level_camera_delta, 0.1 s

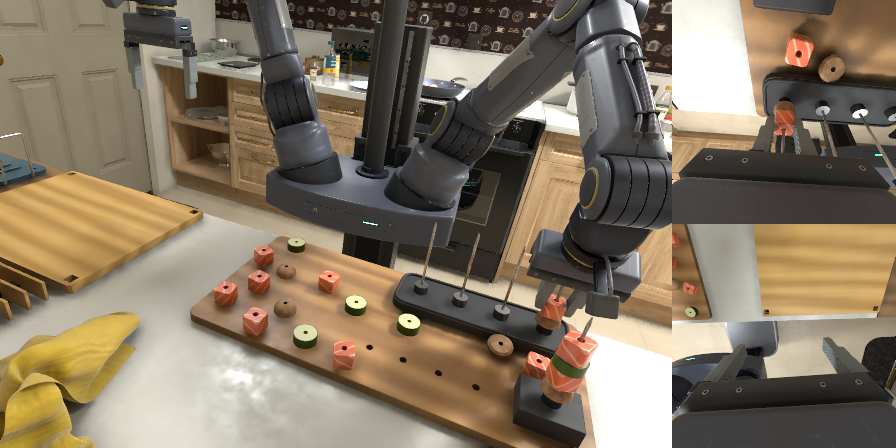R -310 159 800, 0 100 0, -94 0 34, 110. L 343 338 459, 16 91 38, -92 0 40, 26. Base. Camera 421, 4 46 88, 100 -9 0

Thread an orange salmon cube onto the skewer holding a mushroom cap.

R500500500 L500500500500500500516
